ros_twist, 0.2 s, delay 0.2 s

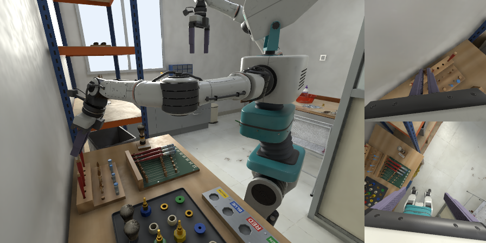R 440 -28 1338, 0 0 -100, 0 -100 0, 128. L 519 654 998, 39 32 -87, 63 -78 0, 12. Base. Camera -148 869 1316, 59 -73 -34, -78 -62 -2

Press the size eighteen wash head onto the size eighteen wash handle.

right_twist: {linear: {x: 0.000, y: 0.000, z: 0.000}, angular: {x: 0.00, y: 0.00, z: 0.00}}
right_gripper: {position: 0.128}
left_twist: {linear: {x: -0.004, y: -0.001, z: -0.018}, angular: {x: 0.00, y: 0.00, z: 0.00}}
left_gripper: {position: 0.000}
cmd_vel: {linear: {x: 0.000, y: 0.000}, angular: {z: 0.00}}
